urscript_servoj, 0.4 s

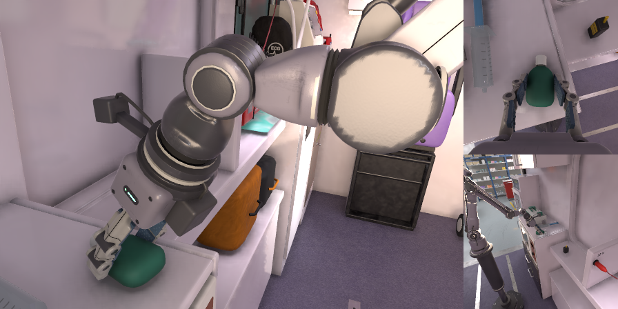R joints -1 17 140 -10 60 -161, 492 -30 120, 50 -15 -85, -28 -96 0, 50. Camera 288 243 362, 29 -89 -36, -94 -33 6
servoj([-0.0129, 0.2917, 2.4490, -0.1797, 1.0479, -2.8014])
rq_move(135)

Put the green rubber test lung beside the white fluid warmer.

servoj([-0.0111, 0.2904, 2.4543, -0.1760, 1.0400, -2.8015])
rq_move(62)
